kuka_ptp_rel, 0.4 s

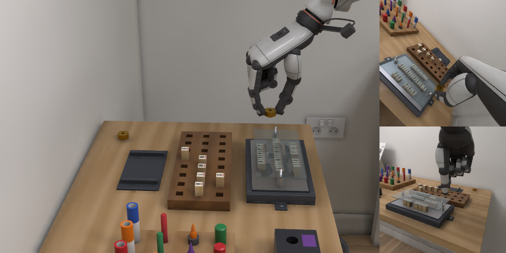R joints 80 8 103 21 73 -110, 287 -481 113, 2 -3 -100, 99 -13 2, 9, tips 23 45 177, 23 87 178, 9 64 89, -15 61 80, -31 59 72. Torso joints 365. Base. Camera 782 586 642, -25 -86 -44, -96 28 -2

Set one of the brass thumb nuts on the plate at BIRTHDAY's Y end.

PTP_REL {A1 1.24, A2 -0.64, A3 3.26, A4 1.59, A5 -0.57, A6 -3.68}
GRIP(0.0)
